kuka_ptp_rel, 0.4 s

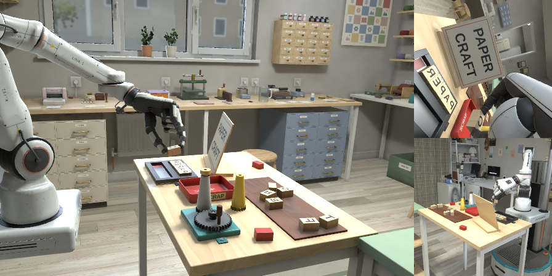R joints -36 -20 138 -86 63 42, 482 61 128, 21 -57 -79, 98 12 17, 20, tips 21 38 176, 21 94 178, 9 64 89, -15 61 79, -31 59 72. Torso joints 346. Camera 283 -1052 435, 26 93 -24, 96 -26 3

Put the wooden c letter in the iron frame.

PTP_REL {A1 -4.92, A2 5.01, A3 4.69, A4 -5.36, A5 1.58, A6 13.50}
GRIP(5.1)
